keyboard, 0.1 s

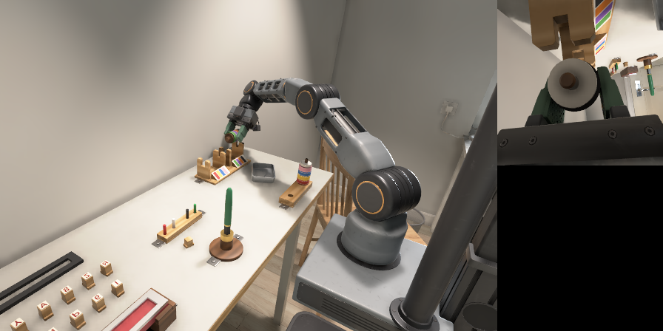R -24 386 1033, -37 71 -60, 86 1 -51, 40. Base. Camera 494, 3 44 90, 100 -7 0

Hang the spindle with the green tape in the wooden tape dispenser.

> a1 f2 s2 k1 x7
